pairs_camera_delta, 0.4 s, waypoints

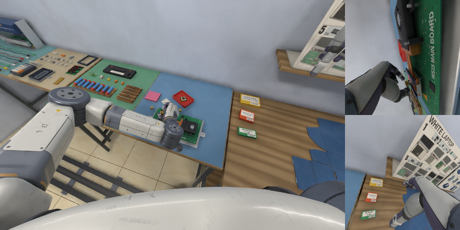R 416 -146 351, 0 59 81, 73 -55 40, 96, tips 15 -12 123, 21 106 124, 4 106 125, -13 107 122, -28 104 102. L -50 -15 632, -63 -19 75, -68 59 -43, 12, tips 15 -28 124, 15 -67 126, 6 -43 74, -10 -40 66, -21 -39 60. Base. Head -5 54. Camera 565, 0 -59 -81

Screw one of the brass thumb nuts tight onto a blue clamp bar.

R: position x=+0 y=+0 z=+0 | L: position x=-1 y=+4 z=+6 rotation rx=-0.1 ry=-0.2 rz=+0.2 grip=+1 thumb thumb_x=+0 thumb_y=+0 thumb_z=+0 index index_x=+0 index_y=+0 index_z=+0 middle middle_x=+0 middle_y=+0 middle_z=+0 ring ring_x=+0 ring_y=+1 ring_z=+0 little little_x=+0 little_y=+0 little_z=+0 | base forward=+0 left=+0 turn_left=+0.0
